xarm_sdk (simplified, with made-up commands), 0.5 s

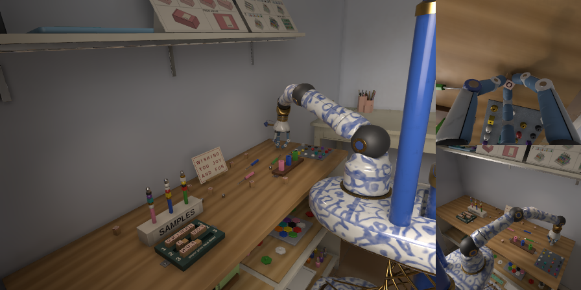R 580 -358 29, 9 5 -99, -27 -96 -7, 15, tips 0 -13 145, 15 7 146, -14 7 146. Base. Camera -116 929 546, 64 -70 -32, -76 -65 -9
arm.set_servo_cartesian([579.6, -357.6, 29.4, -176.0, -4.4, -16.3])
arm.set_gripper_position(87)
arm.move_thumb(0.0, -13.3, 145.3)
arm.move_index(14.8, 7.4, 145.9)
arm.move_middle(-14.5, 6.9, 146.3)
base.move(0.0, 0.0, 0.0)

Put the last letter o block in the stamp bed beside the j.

arm.set_servo_cartesian([572.4, -317.8, 73.0, -175.9, -4.5, -15.5])
arm.set_gripper_position(1)
arm.move_thumb(0.0, -8.1, 143.1)
arm.move_index(4.0, 3.2, 140.8)
arm.move_middle(-3.5, 2.9, 141.3)
base.move(-0.1, 0.0, 0.0)
